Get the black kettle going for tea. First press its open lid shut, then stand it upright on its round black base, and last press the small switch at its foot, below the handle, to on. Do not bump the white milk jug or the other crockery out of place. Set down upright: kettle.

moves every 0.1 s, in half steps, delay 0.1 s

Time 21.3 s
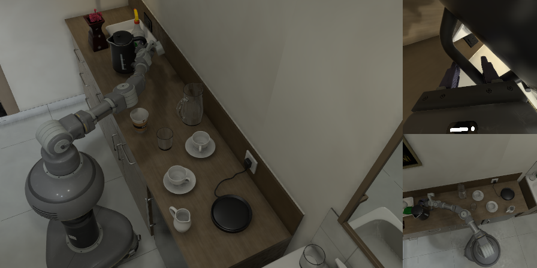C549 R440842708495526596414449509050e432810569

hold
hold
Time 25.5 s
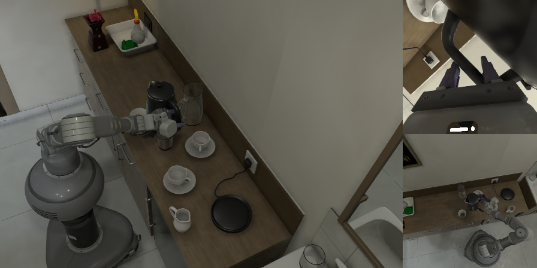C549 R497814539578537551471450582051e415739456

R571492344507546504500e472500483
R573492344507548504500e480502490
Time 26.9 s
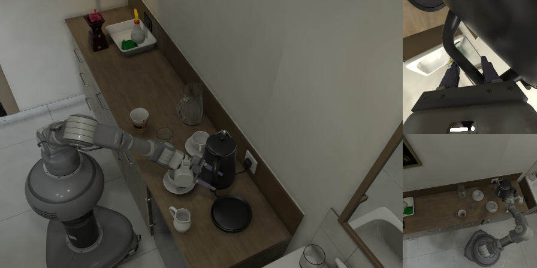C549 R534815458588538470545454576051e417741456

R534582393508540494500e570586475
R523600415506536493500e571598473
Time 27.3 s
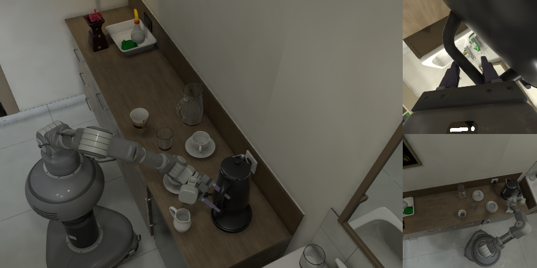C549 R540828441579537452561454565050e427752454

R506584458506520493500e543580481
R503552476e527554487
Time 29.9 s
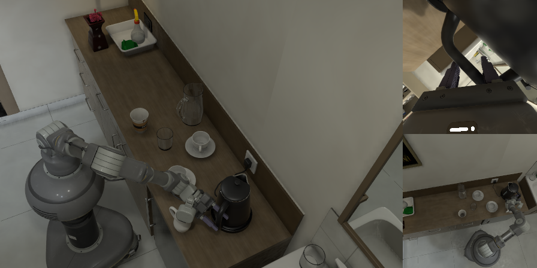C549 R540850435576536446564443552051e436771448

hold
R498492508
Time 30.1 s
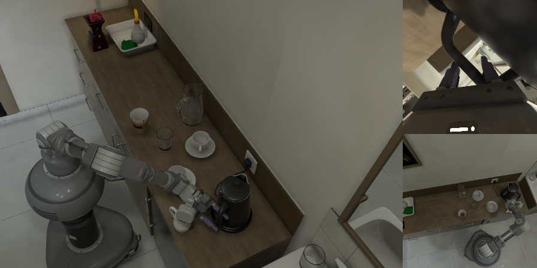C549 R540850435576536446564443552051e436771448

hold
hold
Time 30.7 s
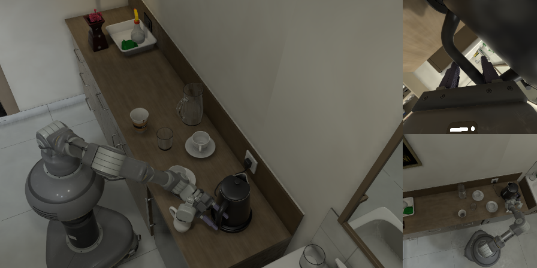C549 R540850436576536446564443552051e436771449

R503490497502500499500
R504494495495500503519
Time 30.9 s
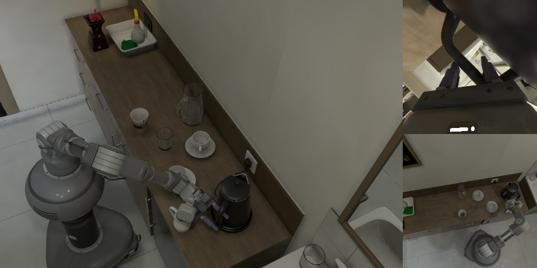C549 R540850435576536446564445553051e437771449

R503498497
R501504498500500500500
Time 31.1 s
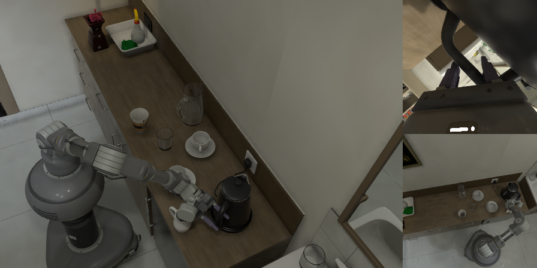C549 R541850435575536445566447554050e437770450

hold
R493506502
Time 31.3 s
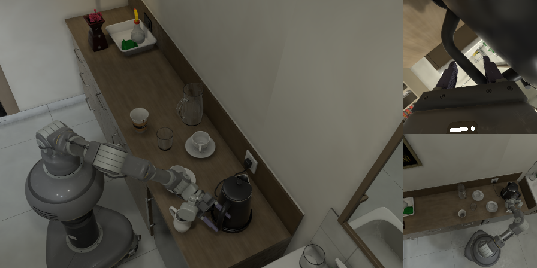C549 R541850435575536444566448554069e438770451

R479496515
R460484530e481472494
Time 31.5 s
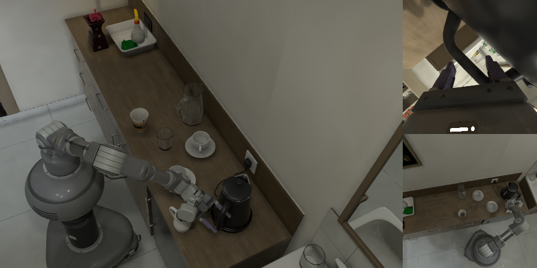C549 R540850435575536445565447554070e438771450

R438472546e473454500
R427466558501500502460e469442505
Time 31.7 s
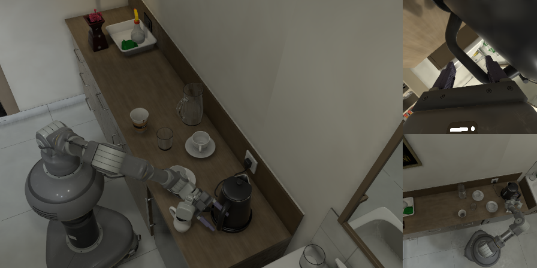C549 R537849437575536445565447554070e437769450

R429476563502498513460e472438517
R442490562505496526460
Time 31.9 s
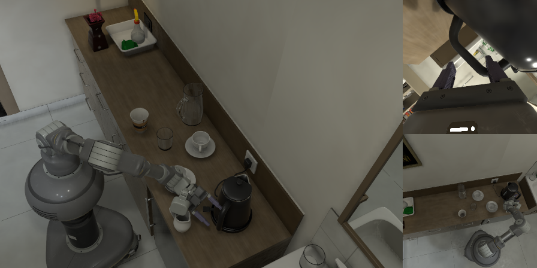C549 R532847441575537445565446554070e434765450

R460508557505494539460
R475520551507492546460
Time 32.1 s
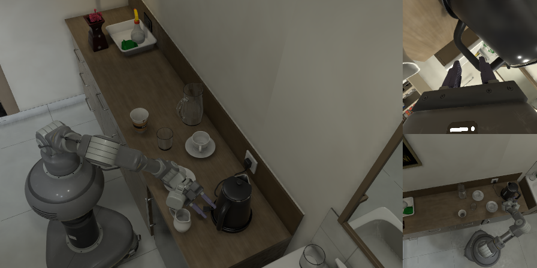C549 R527846446573542447568450554032e432761452

R484528547509492548470
R489530545511492549500
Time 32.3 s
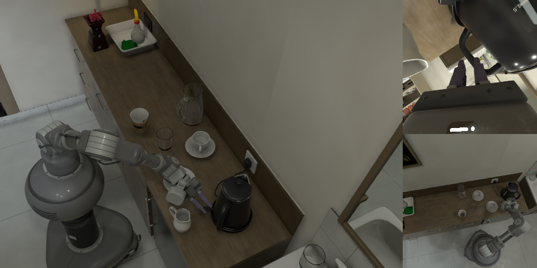C549 R526848450568552449573458555011e432757455

R493534544511490549500e515488534
R496538541511490549500e519500528
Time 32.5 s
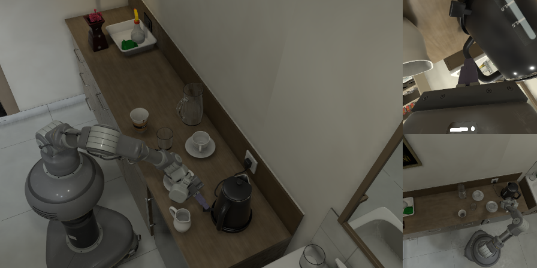C549 R525850453562561451576466555000e432755458

R501544538509490548500e525516520
R504546537509492548500
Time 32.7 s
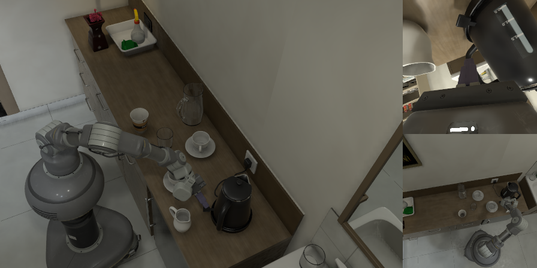C549 R524853456555570455579475556000e434754460

R505548533509492548500
R504546530509492547500
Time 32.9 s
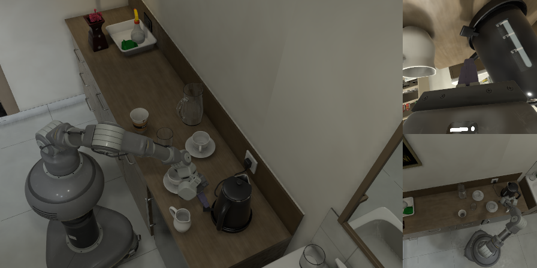C549 R525857459547577457580484558000e436756462

R503542526509492540500
R502532521507494531500
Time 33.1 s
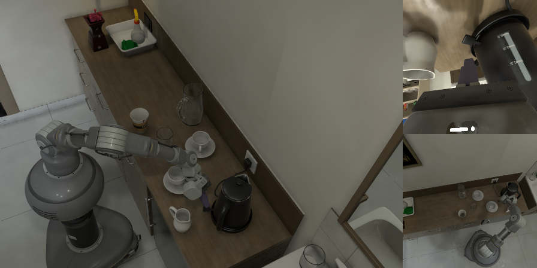C549 R525860461537583460580492559000e439759463

R500522515504496520500
hold
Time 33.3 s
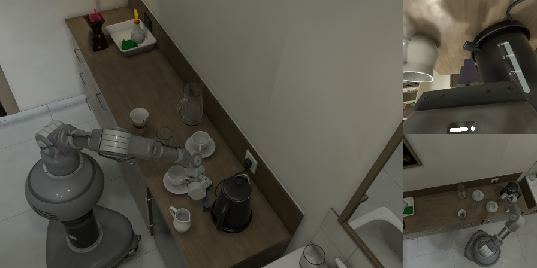C549 R526863462531587462580498560000e441763463

R499504504
hold
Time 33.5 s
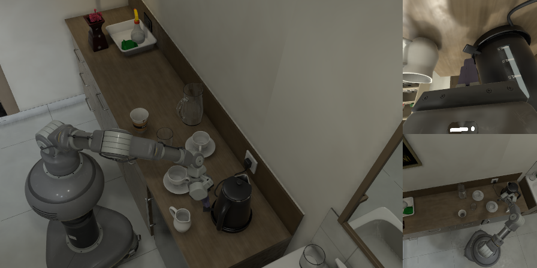C549 R525864463528588463579500561000e442764463

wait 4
R501500498
hold
hold
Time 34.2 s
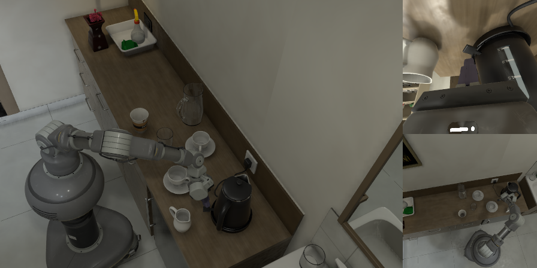C549 R526864463528588463579500561000e442765463

hold
hold
R500516500500498500500
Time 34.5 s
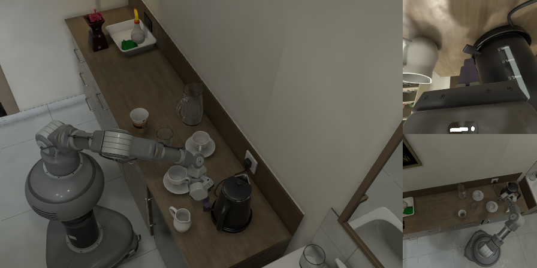C549 R526864463528588463579500561000e442765463

R500532500500496500500
R500544500
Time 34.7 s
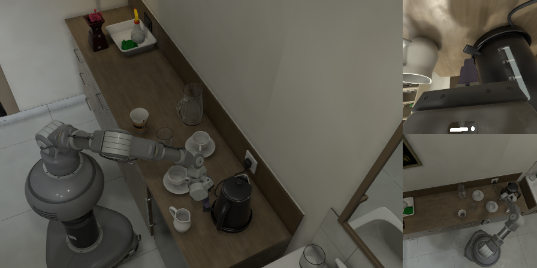C549 R526865463529588463579500561000e442765463

R499544502
R499540502
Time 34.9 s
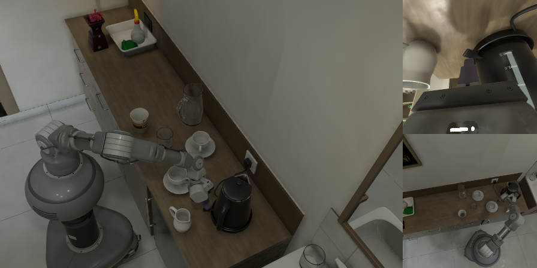C549 R526868463529588463579500562000e443767463

R500536500
R500524500
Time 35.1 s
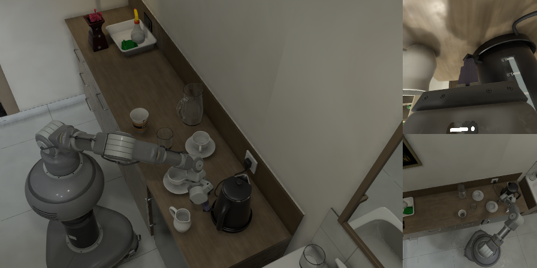C549 R526872463529588463578500562000e444768463

hold
hold
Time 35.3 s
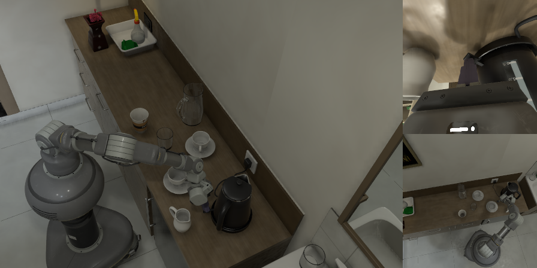C549 R526874463529588463578500562000e445770463

hold
R494480507
R488456513500498500540
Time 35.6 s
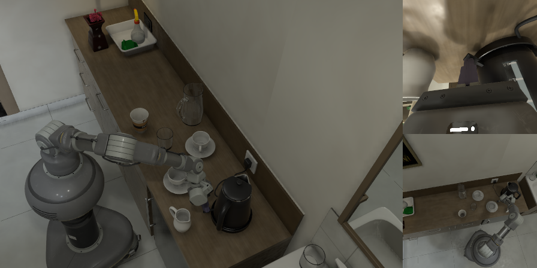C549 R526874463529588463578500562000e445770463

R481424523500498500540
R475402528500500500540e463432504
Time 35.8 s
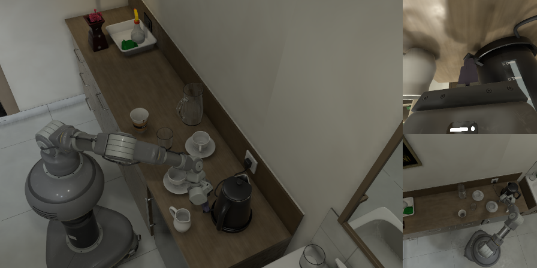C549 R525872464529588463578500562000e445768463

R471388535500500500540
R467380540500500500540
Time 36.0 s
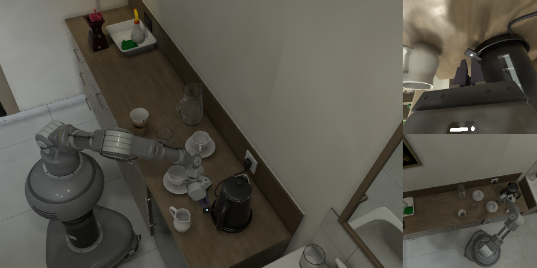C549 R524865466530588463578500563023e442763464

R467374542500500500540
R464370544500500500532
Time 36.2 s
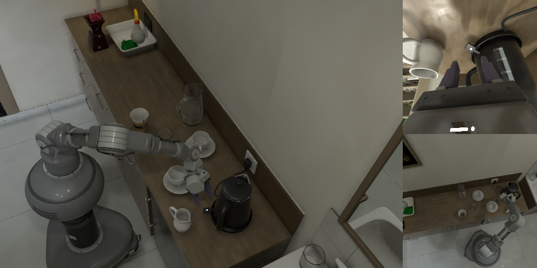C549 R521856468530588463578500563062e439757464

R465372542
R467380542501500502500e446434520
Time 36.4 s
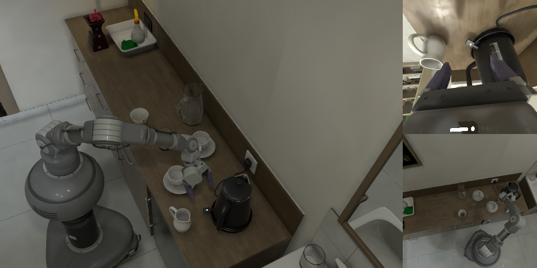C549 R519847472530588463578499563094e434751466

R471396535e454448516
R477418529
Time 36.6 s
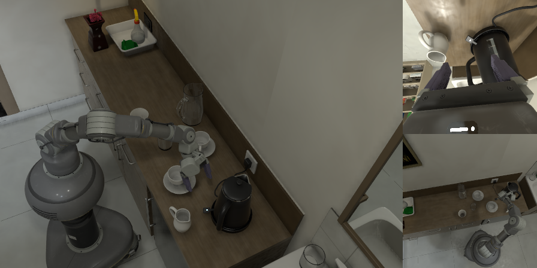C549 R516837475530588463578499563094e430745468

R486448519
R493472510
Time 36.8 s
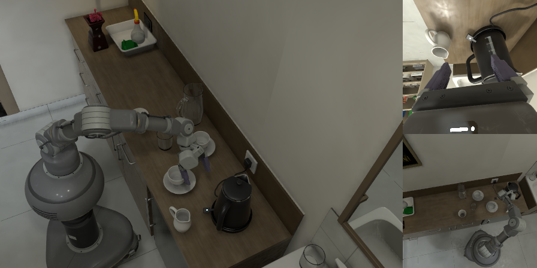C549 R514830477530588464578500563094e427741469

hold
hold
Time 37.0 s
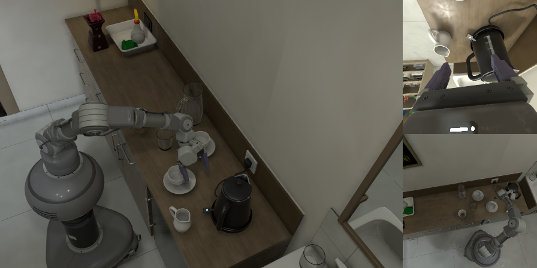C549 R513827479530588464578500563094e425740470

hold
hold
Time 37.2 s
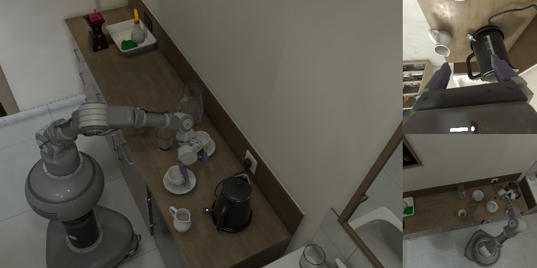C549 R513827479529588464578500563094e425740470

hold
hold
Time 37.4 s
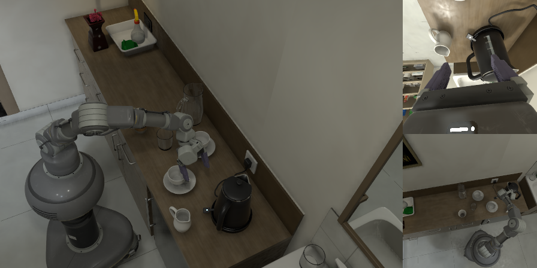C549 R513827479529588464578500563094e425740470

hold
hold
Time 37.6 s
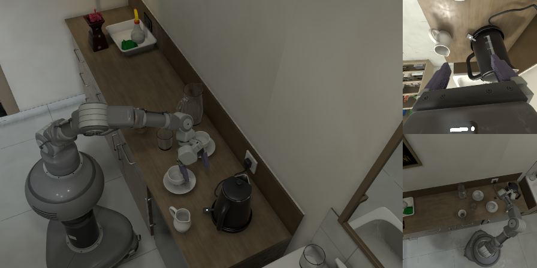C549 R513827479529588464578500563094e425740470

hold
hold
